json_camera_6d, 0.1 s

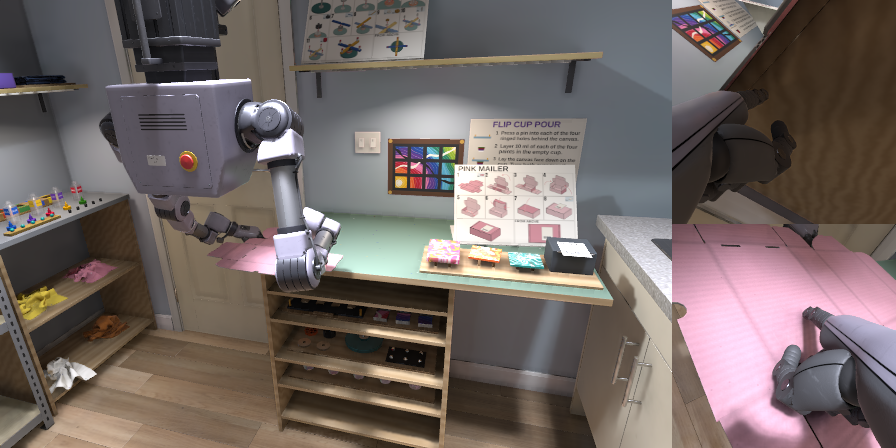R -141 161 1388, -9 98 19, -28 -21 94, 5, tips 32 76 90, 31 148 90, 5 43 74, -11 40 66, -27 37 61. L -323 115 1752, 37 79 49, -93 34 16, 1, tips 33 -78 95, 30 -144 96, 5 -44 74, -11 -40 66, -27 -37 60. Base. Camera 1448, -4 -93 -36
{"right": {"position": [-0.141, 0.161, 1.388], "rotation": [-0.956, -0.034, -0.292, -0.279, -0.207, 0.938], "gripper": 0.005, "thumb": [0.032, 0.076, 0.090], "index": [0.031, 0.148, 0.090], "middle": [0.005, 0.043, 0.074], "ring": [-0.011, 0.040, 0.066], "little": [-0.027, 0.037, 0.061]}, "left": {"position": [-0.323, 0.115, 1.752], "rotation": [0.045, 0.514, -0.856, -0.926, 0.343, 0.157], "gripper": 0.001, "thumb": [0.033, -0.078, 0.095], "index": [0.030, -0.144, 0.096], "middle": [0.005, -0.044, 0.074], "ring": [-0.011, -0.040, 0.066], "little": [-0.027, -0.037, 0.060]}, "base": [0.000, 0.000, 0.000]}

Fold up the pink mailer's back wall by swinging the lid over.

{"right": {"position": [-0.139, 0.172, 1.387], "rotation": [-0.959, -0.037, -0.282, -0.273, -0.149, 0.950], "gripper": 0.000, "thumb": [0.032, 0.076, 0.090], "index": [0.030, 0.139, 0.101], "middle": [0.005, 0.043, 0.074], "ring": [-0.011, 0.040, 0.066], "little": [-0.027, 0.037, 0.062]}, "left": {"position": [-0.303, 0.105, 1.742], "rotation": [0.019, 0.509, -0.861, -0.924, 0.339, 0.179], "gripper": 0.001, "thumb": [0.034, -0.078, 0.096], "index": [0.030, -0.147, 0.093], "middle": [0.005, -0.044, 0.074], "ring": [-0.011, -0.040, 0.066], "little": [-0.028, -0.037, 0.060]}, "base": [0.000, 0.000, 0.000]}
